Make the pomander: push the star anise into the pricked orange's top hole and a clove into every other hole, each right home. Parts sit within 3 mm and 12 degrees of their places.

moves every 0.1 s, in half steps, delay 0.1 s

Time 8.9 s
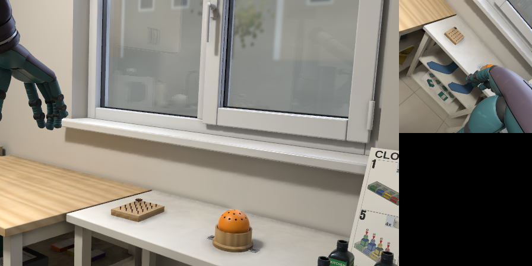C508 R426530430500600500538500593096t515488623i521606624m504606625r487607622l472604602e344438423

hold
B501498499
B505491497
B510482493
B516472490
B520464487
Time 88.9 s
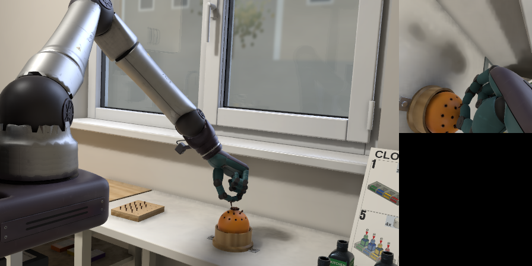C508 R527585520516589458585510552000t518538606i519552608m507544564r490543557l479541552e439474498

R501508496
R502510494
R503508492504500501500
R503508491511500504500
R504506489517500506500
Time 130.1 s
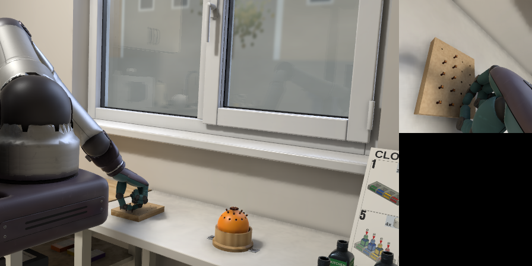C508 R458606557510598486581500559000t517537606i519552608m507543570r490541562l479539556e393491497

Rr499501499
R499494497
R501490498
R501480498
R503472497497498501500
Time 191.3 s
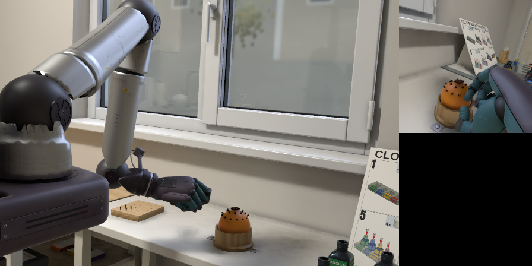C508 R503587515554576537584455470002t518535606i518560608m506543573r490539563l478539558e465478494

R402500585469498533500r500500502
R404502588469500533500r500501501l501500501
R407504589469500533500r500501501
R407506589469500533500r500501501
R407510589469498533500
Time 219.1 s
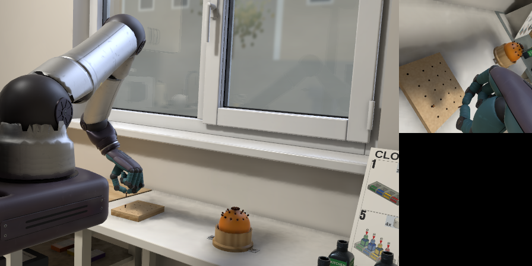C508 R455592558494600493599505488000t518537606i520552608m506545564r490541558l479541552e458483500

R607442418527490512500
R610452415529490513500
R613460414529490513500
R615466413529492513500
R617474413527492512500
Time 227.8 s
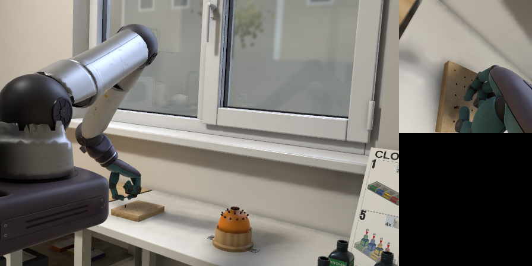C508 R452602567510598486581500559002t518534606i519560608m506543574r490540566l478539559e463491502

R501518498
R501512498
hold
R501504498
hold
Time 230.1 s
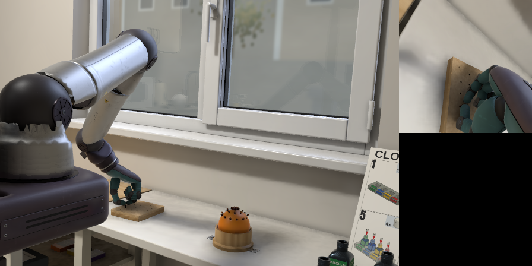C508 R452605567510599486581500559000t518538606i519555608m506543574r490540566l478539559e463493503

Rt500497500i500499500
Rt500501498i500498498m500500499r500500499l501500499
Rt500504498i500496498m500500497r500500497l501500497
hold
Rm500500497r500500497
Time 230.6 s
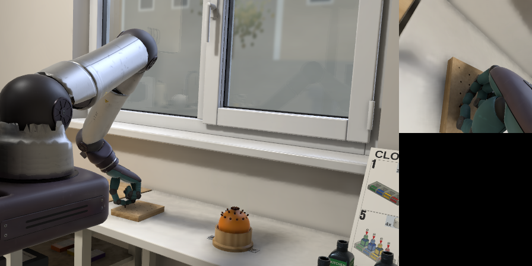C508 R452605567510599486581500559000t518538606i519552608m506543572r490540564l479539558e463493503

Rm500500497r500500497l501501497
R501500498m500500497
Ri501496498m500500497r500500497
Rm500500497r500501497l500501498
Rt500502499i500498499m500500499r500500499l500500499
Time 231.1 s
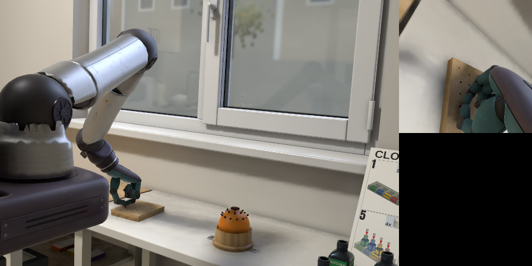C508 R452605567510599486581500559000t517538606i519552608m506543568r490540560l479540554e463493503

R499500497t500500501i499500500m500500502r500500501l500500501
Rt500498500i500502500m500500502
Rt500495501i499505500
Rt500496500
Rt500498500i499506500m500500502r500500502l500500501
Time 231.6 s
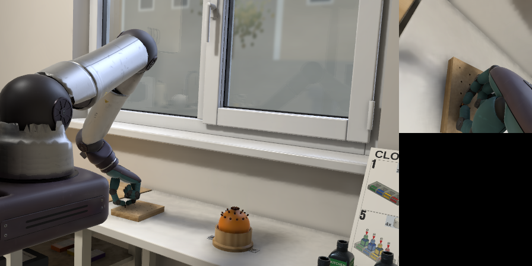C508 R452606567510599486581500559000t517535607i519555608m506543568r490540561l479540555e463493503

Rl500500502
Rm500501503r500500502
Rm500500502r500500502l500500502
Rm500500502r500500502l500500502
R501494498m500500502r500500502
R501490498m500500502r500500502
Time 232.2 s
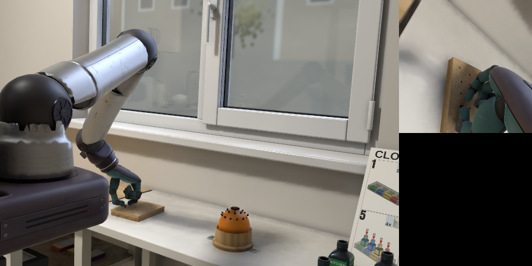C508 R452606567510599486581500559003t517534607i518560608m506543572r490540564l478540558e463493503

R501480498m500500502r500500502l501500501
R501472498
R501472498
Rl500499501
hold
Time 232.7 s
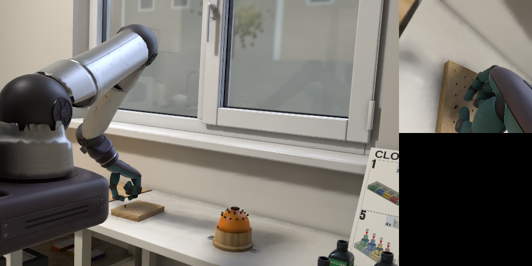C508 R452601567510599486581500559003t517534607i518560608m507543574r490540566l479540559e464491502

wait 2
R501498498498500499500
R501498498497500497500
R498498499491502495500
R497498501488502493500
R496498505480504491500
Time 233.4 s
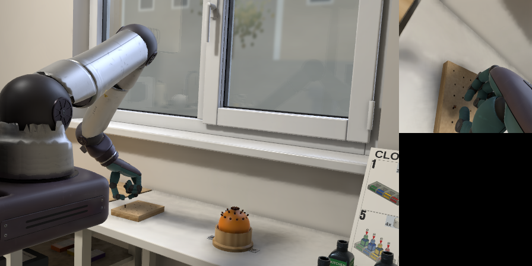C508 R452601567512598483581500559003t517534607i518560608m507543574r490540566l479539560e462492502

R495496507474504488500
R495498509469506484500
R495500509469506484500
R496502505474504488500
R497500501482504491500
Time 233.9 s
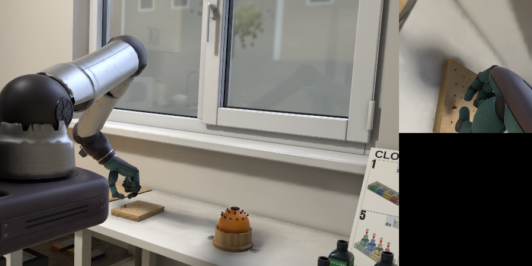C508 R451601568519592466583503556003t517534607i518560608m507543574r490540566l479539560e456498507

R501498498489502494500
hold
R501498498498500499500
hold
hold
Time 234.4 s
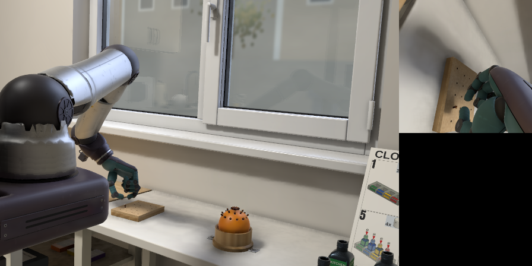C508 R451601568522588458584505554003t517534607i518560608m507543574r490540566l479539560e453502509

R502508494
R503518492
R503522491
R503518491
R503512492
R502508494
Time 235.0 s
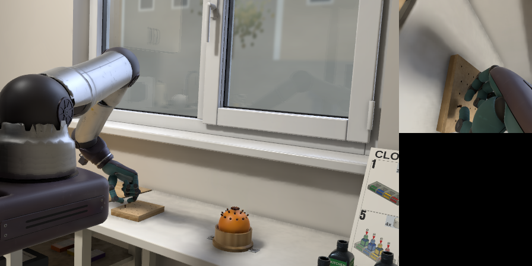C508 R451604567522588457584505554003t517534607i518560608m507543574r490540566l479539560e453504509

hold
hold
hold
R501498498t500504500i501495500
hold
Ri501495500
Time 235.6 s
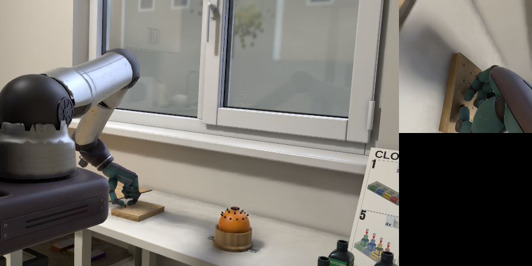C508 R452605567522588457584505554002t517535607i518560608m507543574r490540566l479539560e453504509

Rt500502500i500495500
Ri500495500
Rt500502500
Rt500500499i500498499
Rt501503497i501497497m500500498r500500498l500501498
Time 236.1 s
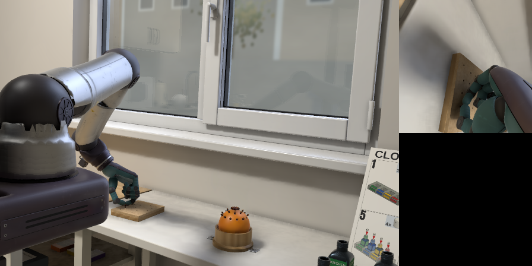C508 R452605567522588458584505554000t517538607i519553609m507543574r490540566l479539560e453504509

Rm500500497r500500497l501500497
Rt501505498i501496498m500500497
Rm500500497r500500497l501501497
Rm500500497r500500497l500500498
Rm500500497l500500498
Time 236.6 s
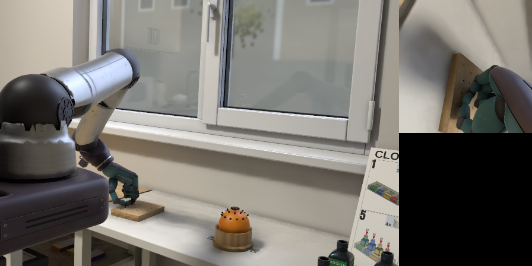C508 R452605567522588457584505554000t518538607i519553608m507543570r490540563l479540556e453504509

Rm500500497r500500497l500500498
hold
R500494500i501495497m500500497r500501498l500501498
R500488500
R499476504502500501500
R501466503503504503500m500501499r499501499l500501499
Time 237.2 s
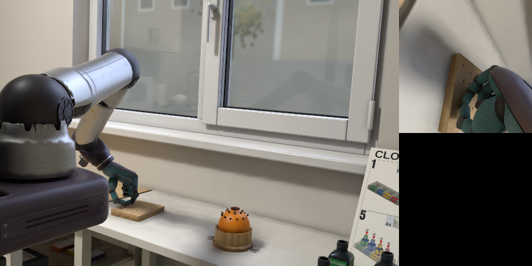C508 R452605567522588457584505554000t518538607i520553609m507544565r490541559l479540553e453504509

R512450496504510508500
R528436487505516515500
R554424469508522520500
R579422454508528524500
R595428439509530527500
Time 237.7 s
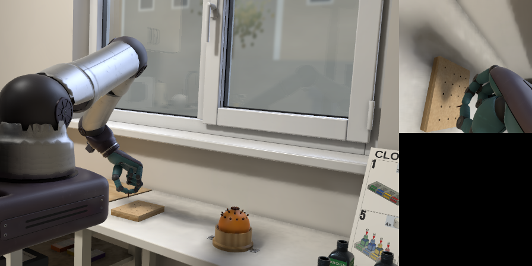C508 R457593565510591459588510546000t518538607i520553609m507544564r490542558l478541552e463492502

R603438434509532527500
R605448428509532527500
R608456427509532527500
R609462423509532527500
R612468422511530528500
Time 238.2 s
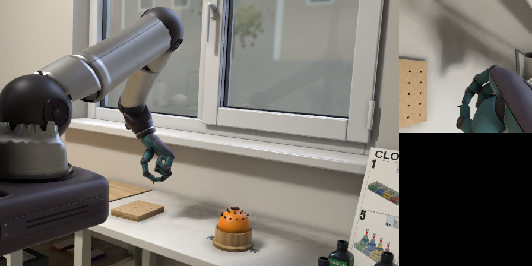C508 R475582553486593466593524528000t518538607i520553609m507544564r490542558l478541552e480481487

R612474422510530529500
R612480422509532529500
R613486420509532529500
R613490420509532527500
R613496420511532528500
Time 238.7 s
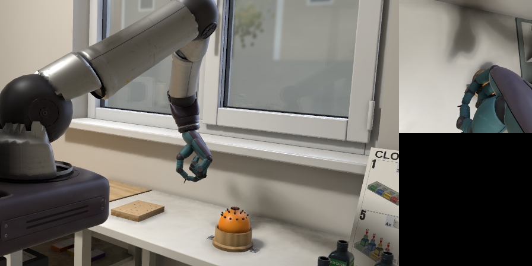C508 R498577538460589478590542509000t518538607i520553609m507544564r490542558l478541552e497477465

R613502420509532527500
R613508420509532527500
R611514419509530527500
R608524421512530526500
R604534421510530525500
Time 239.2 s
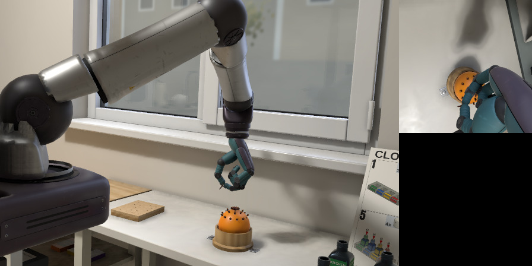C508 R522577522440580497580560492000t518538607i520553609m507544564r490542558l478541552e508482445

R590546431510530525500
R568554444509526522500
R536554466506520517500
R508546484504514512500
R495528496
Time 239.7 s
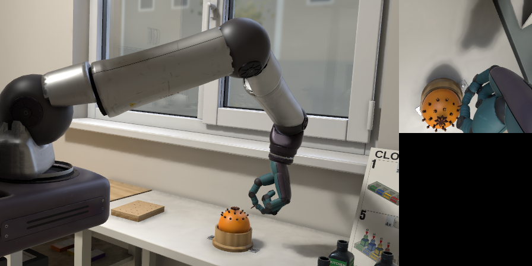C508 R539586509428568515565574482000t518538607i520553609m507544564r490542558l478541552e516495433

R492512499501504503500
hold
hold
hold
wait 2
R497500501
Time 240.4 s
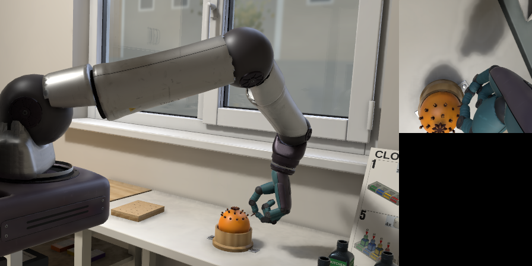C508 R538590509427565519562576480000t518538607i520553609m507544564r490542558l478541552e517498432

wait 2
R496500500
R491502501
R487504501
R486504503
R486504503
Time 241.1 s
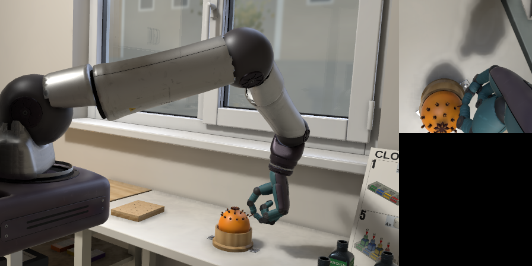C508 R537591509427565519562576480000t518538607i520553609m507544564r490542558l478541552e517498432

R490504503498498499500
R490506503496494500500
R492506505493490502500
R492504505490490503500
R493504506492490504500
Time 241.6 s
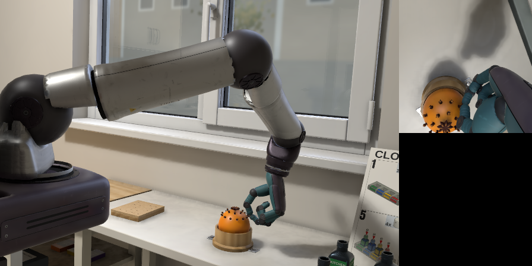C508 R535592510426565514563576481000t518538607i520553609m507544564r490542558l478541552e517499434

R492504504
R493504502
R493504502
R492504504
hold
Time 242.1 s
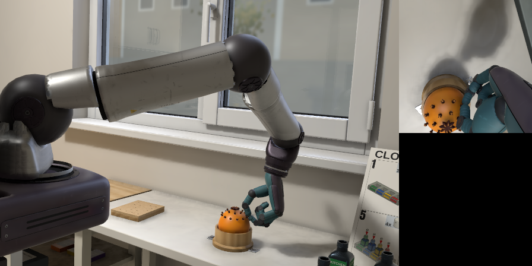C508 R534593511424565510562576481000t518538607i520553608m507544564r490542558l478541552e517500437

R498498499
hold
hold
hold
hold
hold
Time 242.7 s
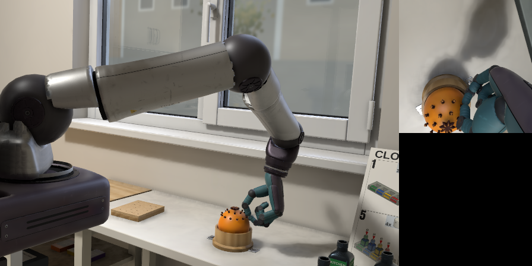C508 R535593511424565510562576481000t518538607i520553608m507544564r490542558l478541552e517500437

Rt501504498i500497498r500501499
R501498498t501501499i500499499r500501500
R503494497t500499500i500501500r500499500
R508490495t500496500i500503500r500499500
R518482492t500494501i500506500
R524476487t500497500i499507500m500499503r500500502l500499502
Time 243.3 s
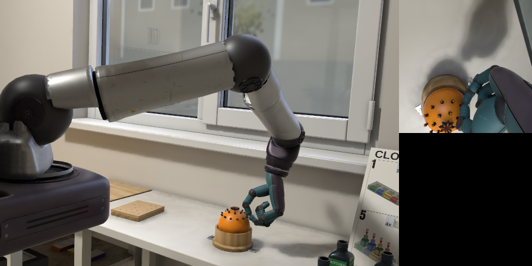C508 R535592510424565510562576481000t518537607i520554608m507544564r490541558l478541552e517500437

R529472485i499504500m500500506r500499504l501498503
R525474486m500500506l501498503
R519480490m500500506l501498503
Rm500500504r500500502l501499503
R501496498r500500502l500500502
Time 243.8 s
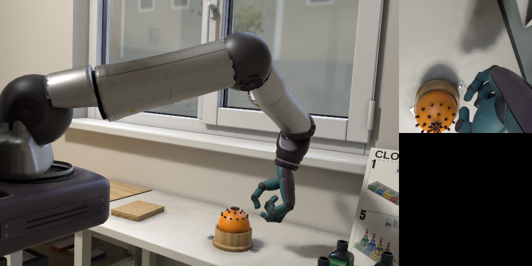C508 R541587508424565510562576481003t518534607i519560608m507544571r490540561l479539555e517499436

Rm500500502r500500502l500500502
Rr500500502
R498498499t500494500i499506500r500500502l500500502
R501494498t498484500i497518499r500500502
R506490496499500497500t498484500
R511486493500498494500t498489500
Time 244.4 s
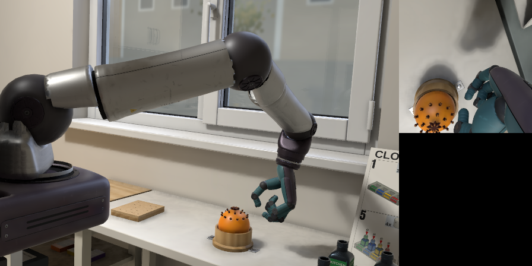C508 R541587508424565510562576481018t517524607i517570608m507544574r490540566l478539559e517499436

R514482492500496489500t500495500
R516474491501492481500t500498500i500501500
R517464489501488473500
R508452490504484467500
R496446494503482463500
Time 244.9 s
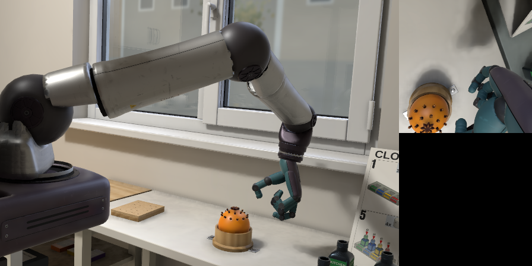C508 R545583506431572507570569483029t516517607i516578607m507544574r490540566l478539559e516494434

R478444501504482461500
R466446506503482458500
R458448510504482459500
R454450509504482459500
R453452511504482461500
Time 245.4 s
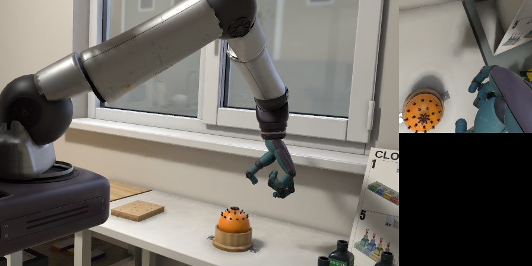C508 R542573506453588501588547495029t516517607i516578607m507544574r490540566l478539559e508477430

R452454510502482460500
R451456512502482460500
R453456511504482461500
R457456507505484463500
R464458504504486467500
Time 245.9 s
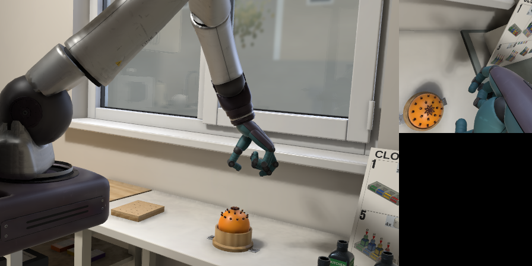C508 R532562509484599499598516510029t516517607i516578607m507544574r490540566l478539559e491458432

R473466503503488475500
R482474502501492481500
R491486501
R496492499500498496500
hold
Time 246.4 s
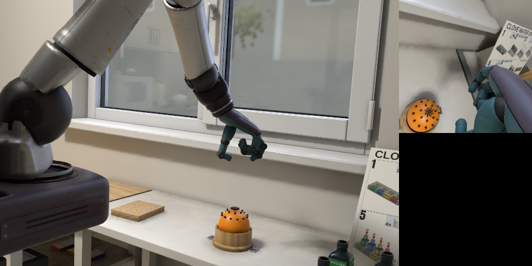C508 R529557510500600500599500517029t516517607i516578607m507544574r490540566l478539559e485453433

hold
hold
R498500499
hold
hold
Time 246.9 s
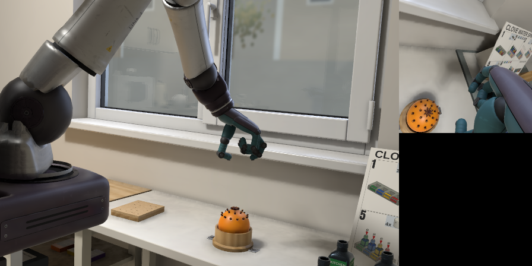C508 R529556510500600500598500518029t516517607i516578607m507544574r490540566l478539559e484452432

hold
R499498497
hold
hold
hold
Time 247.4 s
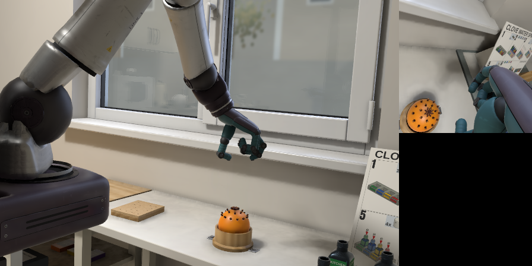C508 R528557510500600500598500518029t516517607i516578607m507544574r490540566l478539559e484453433

done
